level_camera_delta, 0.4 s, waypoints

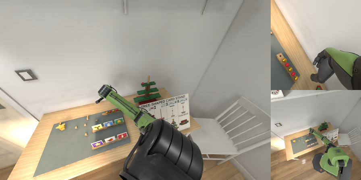R -191 535 551, 30 93 22, -52 -4 85, 30, tips 15 24 124, 24 69 125, 6 69 126, -10 41 66. Base. Head -60 39. Camera 740, 0 63 78, 100 0 0

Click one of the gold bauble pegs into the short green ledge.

R442556433504466513500t500500500i500500500m500500500r500500500 B500500500 E500500
